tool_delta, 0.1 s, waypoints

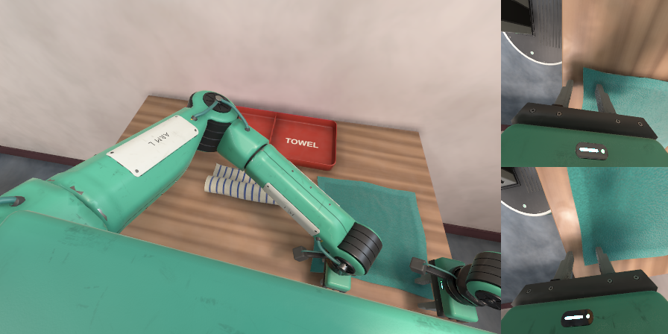R 416 652 76, -1 100 2, 23 -2 97, 44. L 192 656 128, 0 100 1, 25 -1 97, 44. Base. Head 14 55. Camera 673, 0 82 57, 100 0 0

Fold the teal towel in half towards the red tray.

R499502502499500500500 L500501503500501500500 B500500500 E497499
